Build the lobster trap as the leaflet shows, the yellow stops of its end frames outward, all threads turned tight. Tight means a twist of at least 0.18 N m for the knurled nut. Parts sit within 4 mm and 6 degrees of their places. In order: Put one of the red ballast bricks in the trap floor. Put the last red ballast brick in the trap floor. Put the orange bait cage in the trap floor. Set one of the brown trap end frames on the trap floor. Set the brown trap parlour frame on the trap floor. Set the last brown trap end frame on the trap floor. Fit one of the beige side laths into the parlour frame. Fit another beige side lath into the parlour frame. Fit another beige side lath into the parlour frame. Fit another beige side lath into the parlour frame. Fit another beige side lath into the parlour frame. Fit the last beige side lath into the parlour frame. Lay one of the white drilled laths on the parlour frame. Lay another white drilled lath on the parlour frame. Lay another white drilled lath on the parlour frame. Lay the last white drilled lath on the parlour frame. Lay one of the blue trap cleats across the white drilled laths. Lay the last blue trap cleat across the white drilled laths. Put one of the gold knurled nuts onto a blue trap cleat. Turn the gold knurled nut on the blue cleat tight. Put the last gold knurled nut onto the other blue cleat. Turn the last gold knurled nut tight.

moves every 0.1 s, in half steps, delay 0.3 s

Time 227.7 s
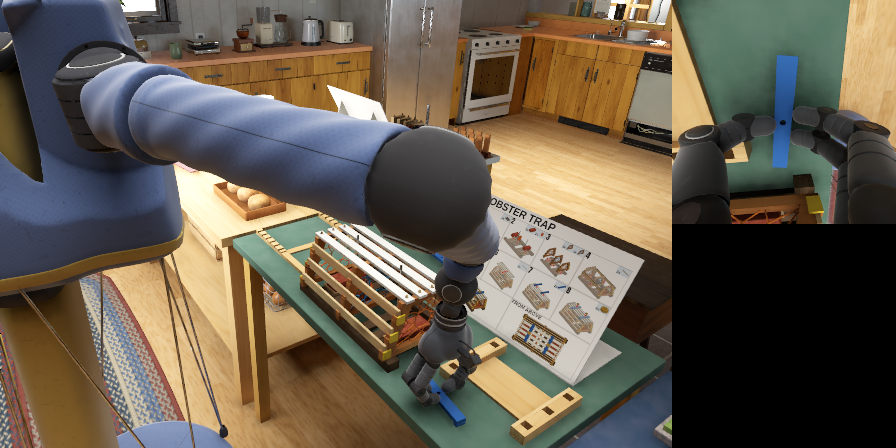C527 R555696442497600499410497457016t500480658i515518660m485518660e518547363

Rt500504498i500498499m500497499e484552480
Re484552480
Re484552480
Rt500504498i500497499m500496499e484552480
Rt500505498e484552480
hold
Rt500506497i500496498m500495498
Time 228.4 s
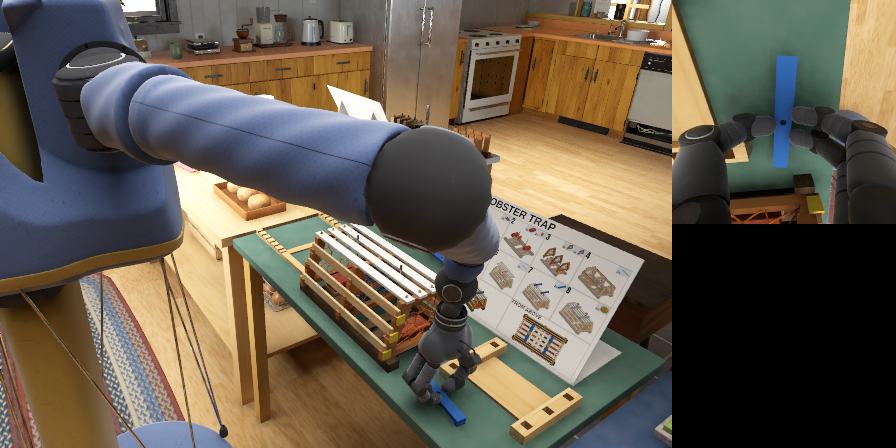C527 R555696442497600499410497457015t500480659i515517660m485517660e518547363

R496496501
R496480503500504500500t500507497i500495498m500494498e494514491
R497456507500506500500e487518482
R494428511500514500500e482510477
R491406520500524500500e484492480
R490386526500530500500e490474490
R491378528498532502500e495468495
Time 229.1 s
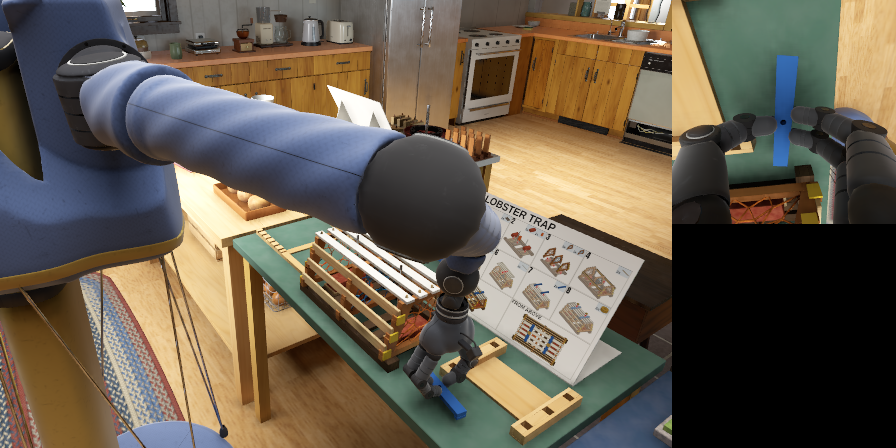C527 R555690443497600499408497460014t500480659i515517660m485517661e516548361

R491378528498532502500e498466500
R491382528498534502500e501468504
R488402535498542502500e508472513
R485428543498554502500e516476522
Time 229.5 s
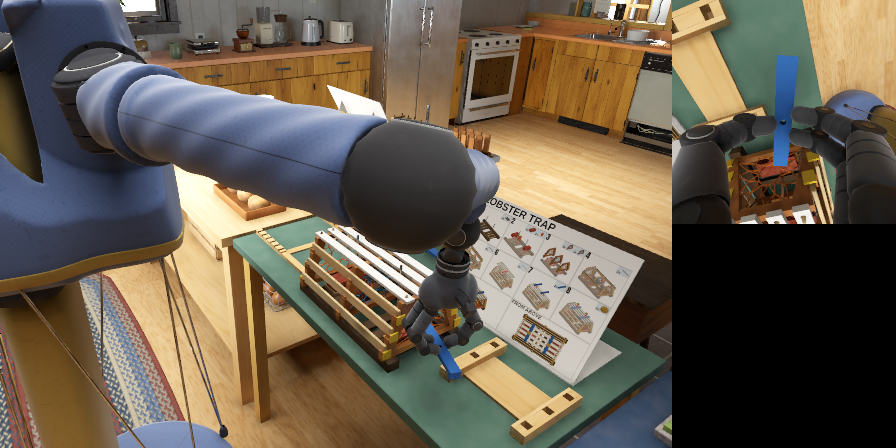C527 R554666447498600500402498481014t500480659i515517660m485517661e513543357

R486456549498562502500e521466529
R485476551500564502500e522470533
R483488552500566500500
R480494550500566500500
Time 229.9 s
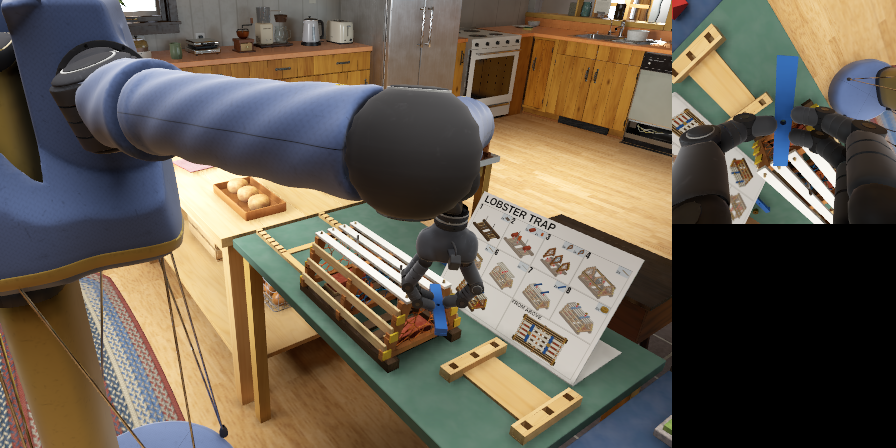C527 R552648455497600501401497515014t500480659i515517660m485517661e513536358

R482496550500566502500
R483498554500564502500e523504528
R479498567500552500500e532502545
R474498584500538500500e540504556
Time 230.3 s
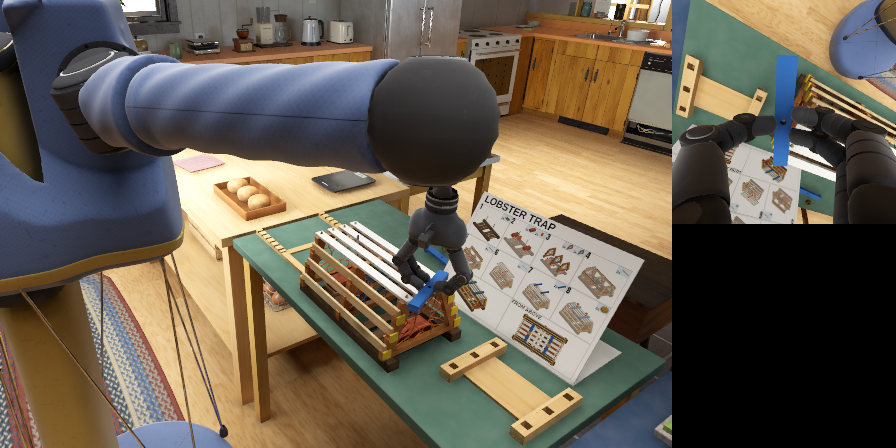C527 R549646465498600502420497559014t500480659i515517660m485517661e518531365

R469506601502520500500e546502573
R468514605
R471512590
R477508567
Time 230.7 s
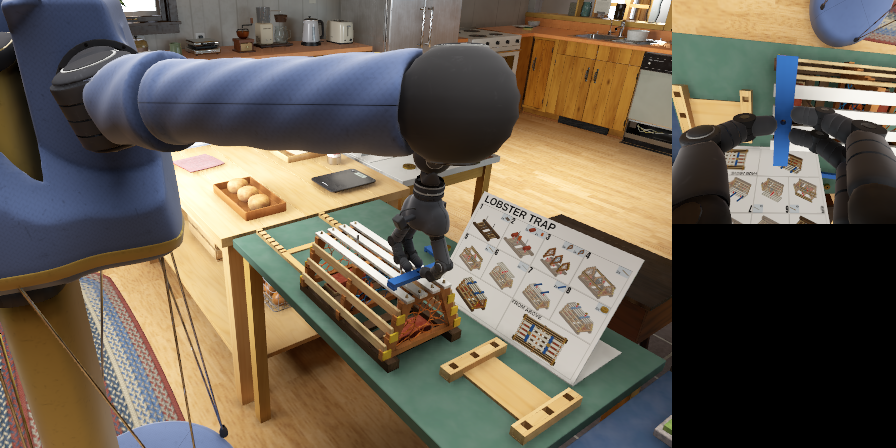C527 R545646480498600502445497583014t500480659i515517660m485517661e526529376

R486504535
hold
hold
hold
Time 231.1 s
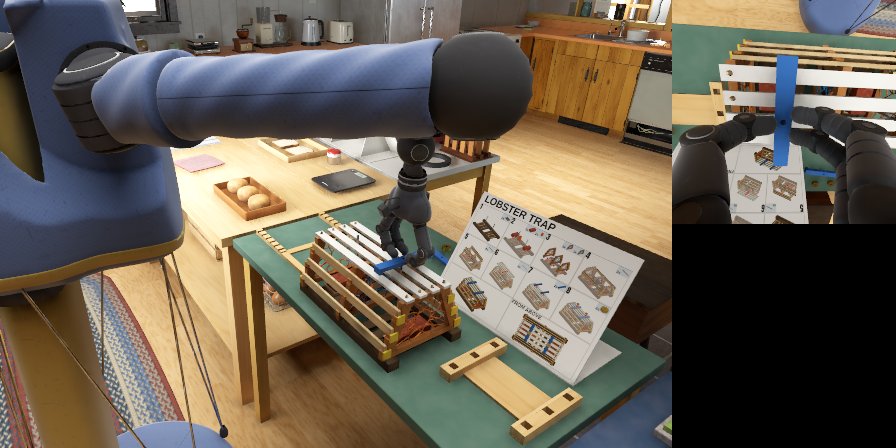C527 R541648496498600502445497584014t500480659i515517660m485517661e535529393

R496500503
hold
hold
hold
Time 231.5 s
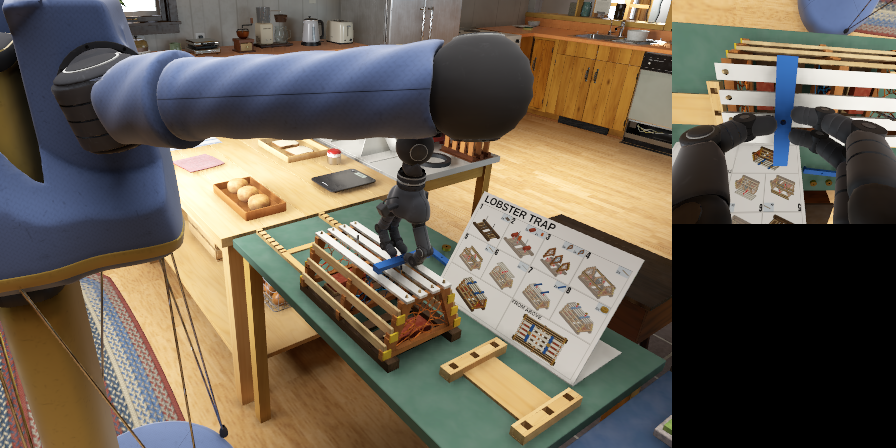C527 R540648497498600503445496584014t500480659i515517660m485517661e535529394

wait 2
R494504503502500500500
R492510503
R492512501502500498500
R494510501
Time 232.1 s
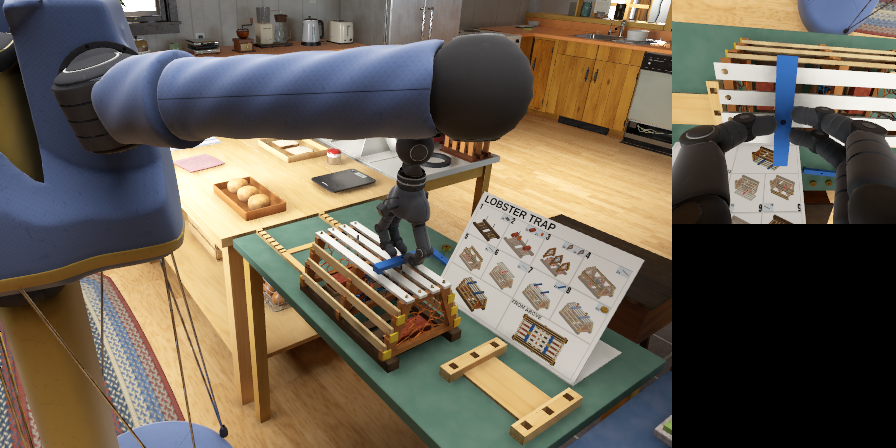C527 R540648497498600503445496583014t500480659i515517660m485517661e535529394

R496508503
R496508503
R496508503
R496508501
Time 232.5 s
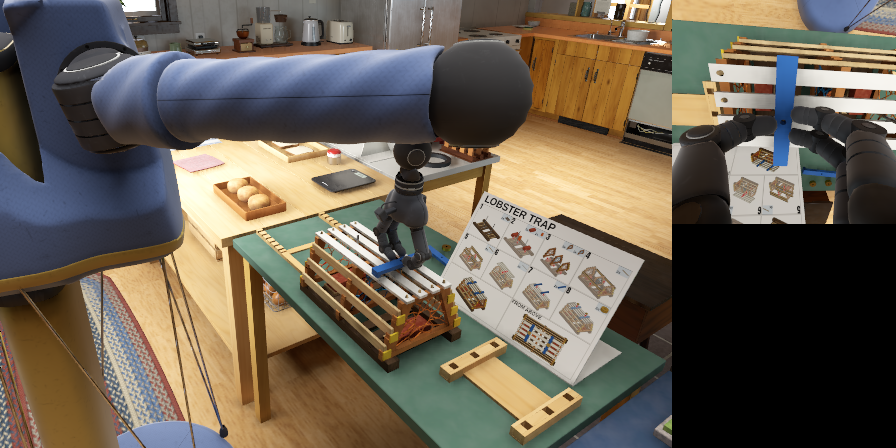C527 R540651497499600504445496583014t500480659i515517660m485517661e535531393

hold
hold
hold
R496504503e498506490
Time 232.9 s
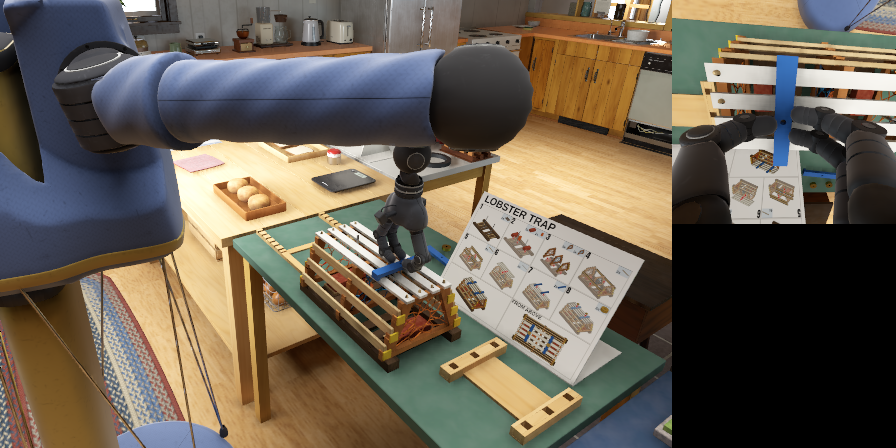C527 R540653498499600505445496583014t500480659i515517660m485517661e535532393

R496506503
R496506503
R496506501
R496504501
R496504501
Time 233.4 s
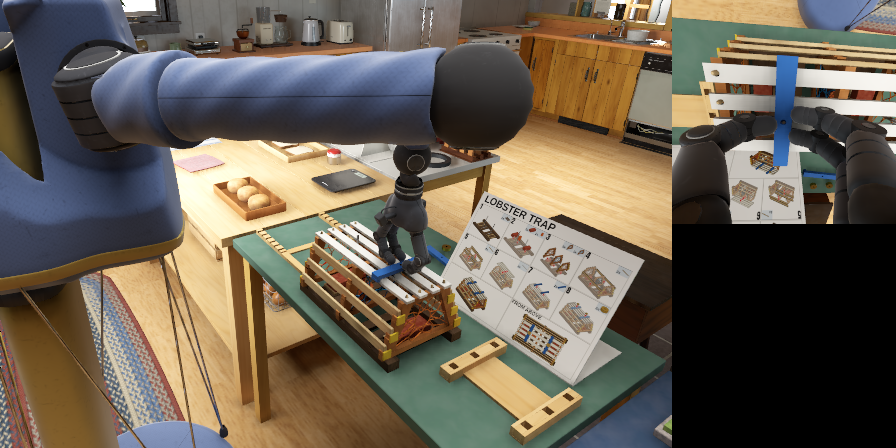C527 R540653498499600505445495583014t500480659i515517660m485517661e536532394

hold
R496506501
R496510501
R496512501
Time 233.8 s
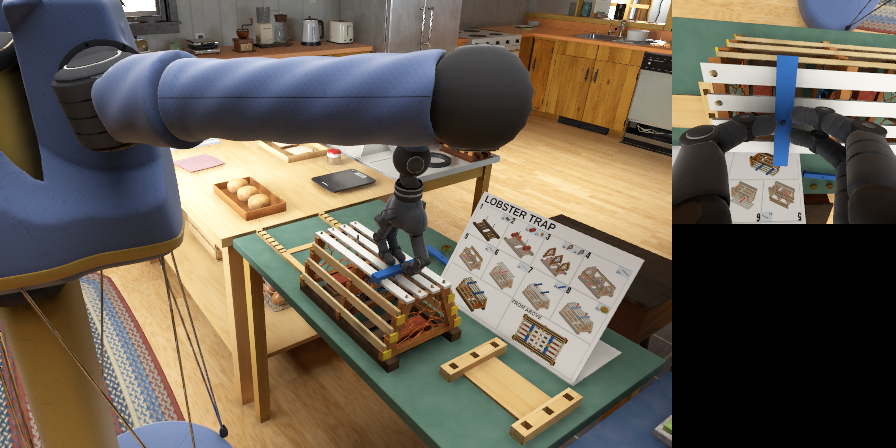C527 R540654498499600505445496583014t500480659i515517660m485517661e536532394

hold
hold
hold
Rt500505497i500496498m500495497
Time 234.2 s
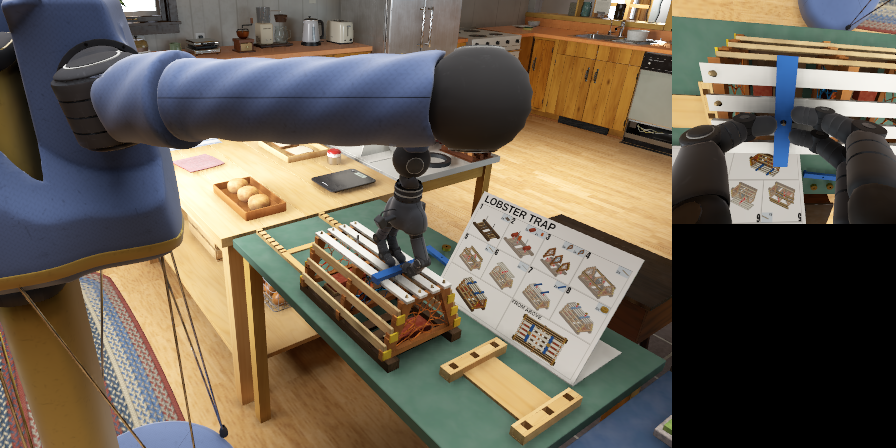C527 R540655498499600505445496583014t500480659i515517660m485517661e536533394

Rt500502499i500499499m500498499
Rt500499500i500501500m500501500
Rt500498500i500502500m500502500
Rt500496500i500504500m500504500
Rt500497500m500504500
Rt500499500
hold
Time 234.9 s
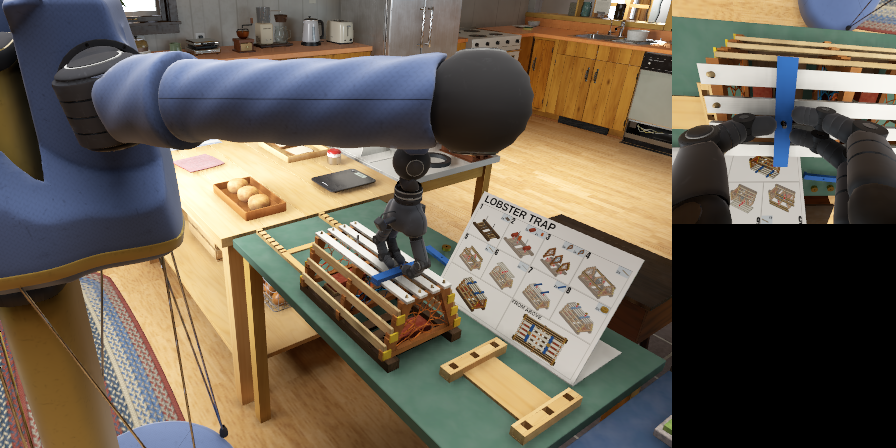C527 R540656497499600505445496583017t500479659i515519660m485518661e536533394

hold
Rm500500499
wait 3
R499478508
R503460518500496500500
R521462549500478500500
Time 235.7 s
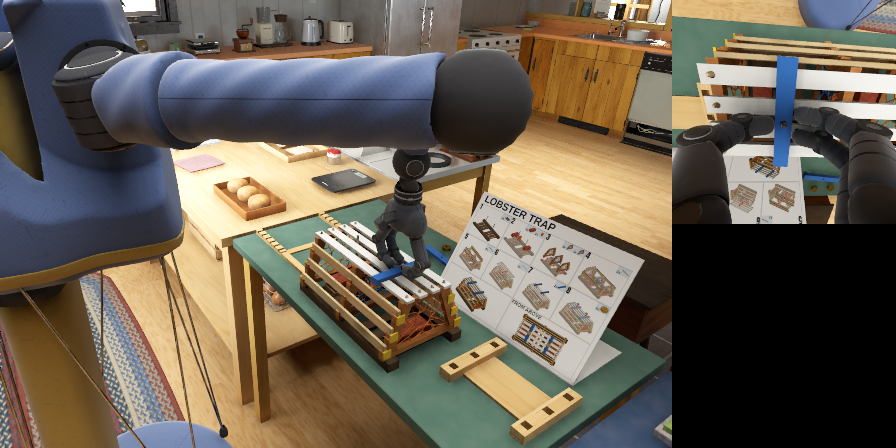C527 R540656497499600505445496583022t500477659i515521660m485521660e536533394

R539476580498460500500e527484570
R551488603498446500500e532484602
R555494612498438500500e532490610
R552502611500436498500e528500609
